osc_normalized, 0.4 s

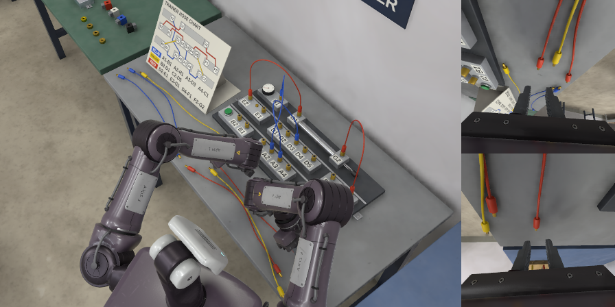R 392 -168 65, -23 -56 -79, 93 -36 -1, 26. L 606 229 86, 33 57 -75, -92 38 -11, 26. Base. Camera -191 -251 1333, 52 28 -80, 43 -90 -4

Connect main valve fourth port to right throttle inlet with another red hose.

[0.005, 0.007, -0.041, -0.105, 0.028, -0.025, 0.52, 0.067, 0.017, -0.162, 0.160, 0.091, -0.155, 0.51, 0.000, 0.000, 0.000]
